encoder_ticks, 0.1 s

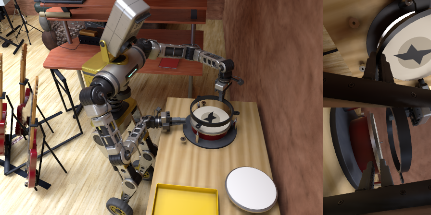R joints 26 15 -99 102 -69 -70 7, 342 92 67, 90 44 0, 0 0 100, 13. L joints 66 45 -59 88 -108 102 23, 498 267 145, 0 0 -100, -22 -97 0, 7. Torso joints 448. Base. Camera 691 -867 1060, -34 67 -66, 91 42 -3
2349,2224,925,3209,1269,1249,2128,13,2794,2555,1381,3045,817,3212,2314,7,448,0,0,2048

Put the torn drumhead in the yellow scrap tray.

2349,2224,925,3209,1268,1249,2127,13,2808,2609,1402,3046,845,3232,2268,0,448,0,0,2048
